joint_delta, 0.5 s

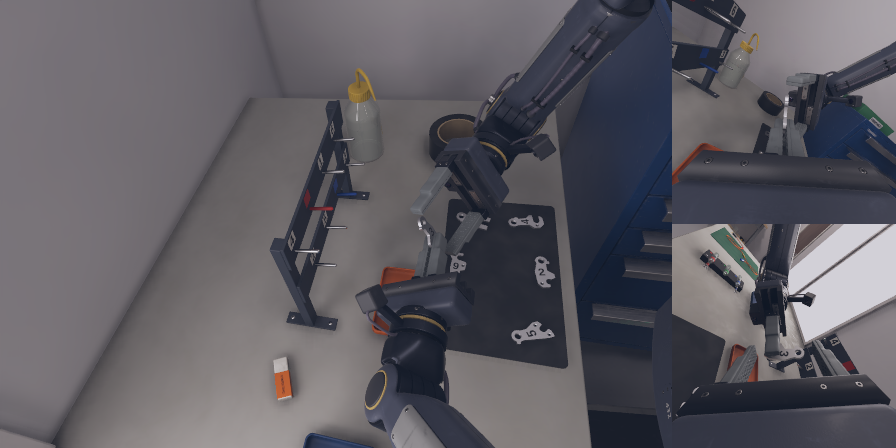R joints 27 33 -20 111 -105 -82 145, 447 -267 156, 53 83 -17, 51 -15 84, 80. L joints -16 72 12 81 81 56 66, 451 -252 136, -16 -98 -6, -84 11 53, 4. Torso joints 434. Camera 472 96 631, 20 -60 -78, -98 -12 -15

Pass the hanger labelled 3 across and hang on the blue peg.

R529488484486473461510500 L499502502499506495497497
